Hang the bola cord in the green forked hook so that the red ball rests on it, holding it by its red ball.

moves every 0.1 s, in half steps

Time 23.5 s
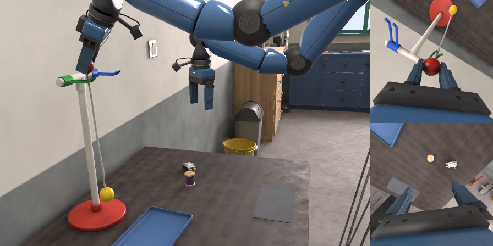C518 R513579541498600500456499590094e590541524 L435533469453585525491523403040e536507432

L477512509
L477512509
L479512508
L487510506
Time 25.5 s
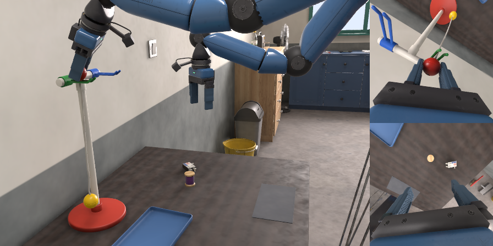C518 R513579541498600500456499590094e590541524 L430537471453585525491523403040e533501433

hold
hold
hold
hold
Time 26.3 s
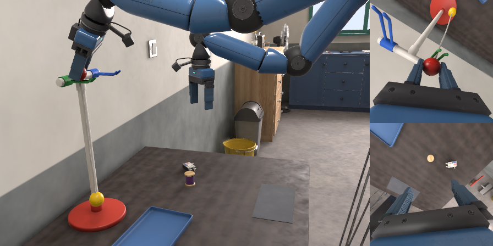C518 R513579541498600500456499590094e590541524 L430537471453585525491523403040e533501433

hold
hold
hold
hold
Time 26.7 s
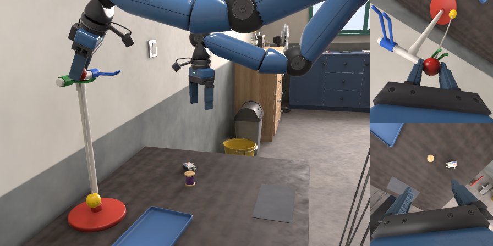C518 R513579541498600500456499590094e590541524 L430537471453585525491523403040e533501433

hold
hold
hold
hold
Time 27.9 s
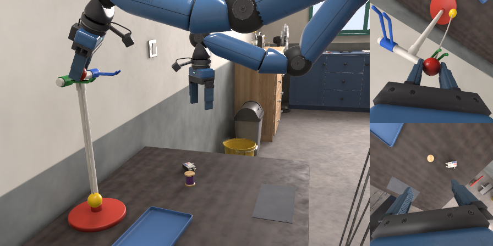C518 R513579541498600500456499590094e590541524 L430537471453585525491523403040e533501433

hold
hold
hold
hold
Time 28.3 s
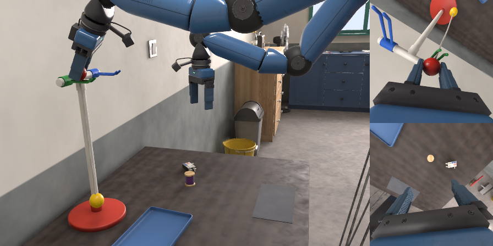C518 R513579541498600500456499590094e590541524 L430537471453585525491523403040e533501433

hold
hold
hold
hold
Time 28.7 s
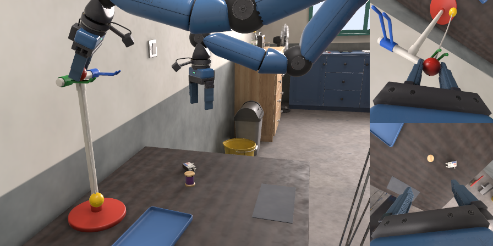C518 R513579541498600500456499590094e590541524 L430537471453585525491523403040e533501433

hold
hold
hold
hold
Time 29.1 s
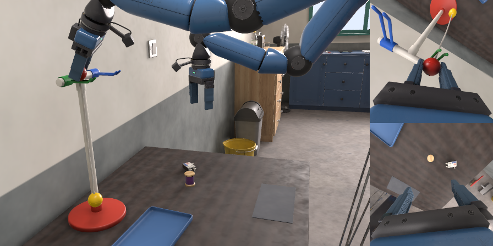C518 R513579541498600500456499590094e590541524 L430537471453585525491523403040e533501433

hold
hold
hold
hold
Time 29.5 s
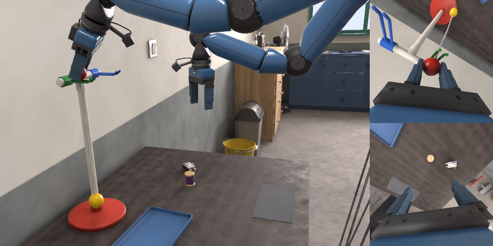C518 R513579541498600500456499590094e590541524 L430537471453585525491523403040e533501433

hold
hold
hold
hold
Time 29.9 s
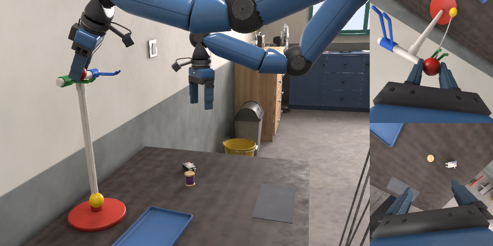C518 R513579541498600500456499590094e590541524 L430537471453585525491523403040e533501433

hold
hold
hold
hold
L502500499500500500534
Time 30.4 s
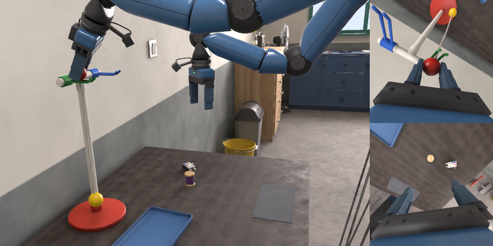C518 R513579541498600500456499590094e590541524 L430537471453585525491523403040e533501433

hold
hold
hold
hold
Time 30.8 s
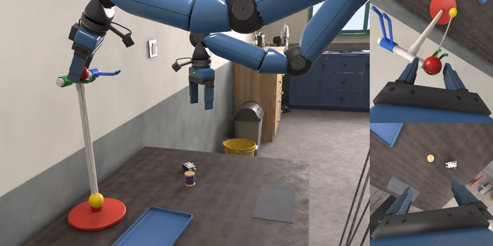C518 R513579541498600500456499590094e590541524 L430537471453585525491523403068e533501433

hold
L502496499
L507490497
L516480492
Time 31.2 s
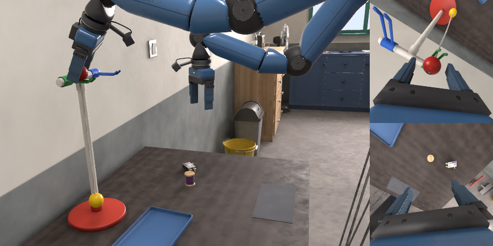C518 R513579541498600500456499590094e590541524 L431536471453585525491523403074e533502433

L532470484
L550466479
L566468471
L575474466
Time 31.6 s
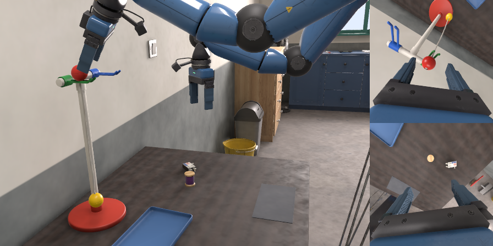C518 R513579541498600500456499590094e590541524 L441529466453585525491523403074e539512431

L573484467
L560492473
L541498483
L524500491
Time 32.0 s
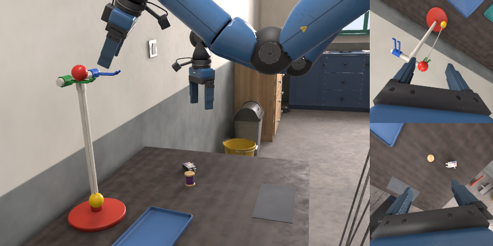C518 R513579541498600500456499590094e590541524 L454527460453584525491524403074e545522428

hold
L502500499
hold
hold
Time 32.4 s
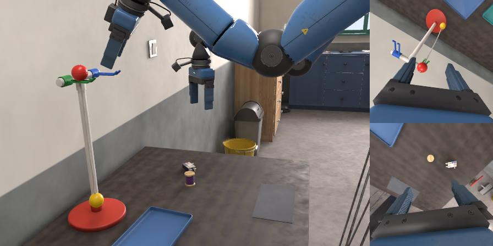C518 R513579541498600500456499590094e590541524 L455527460453585525491523403074e546523427

hold
hold
hold
hold
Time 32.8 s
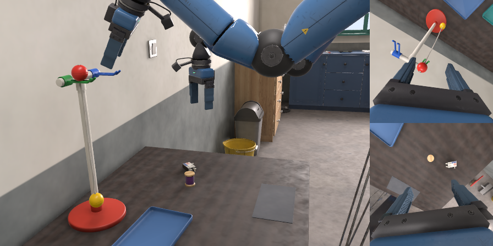C518 R513579541498600500456499590094e590541524 L455527460453585525491523403074e546523427

hold
hold
hold
hold
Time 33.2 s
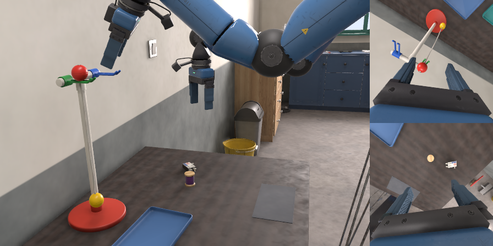C518 R513579541498600500456499590094e590541524 L455527460453585525491523403074e546523427

done
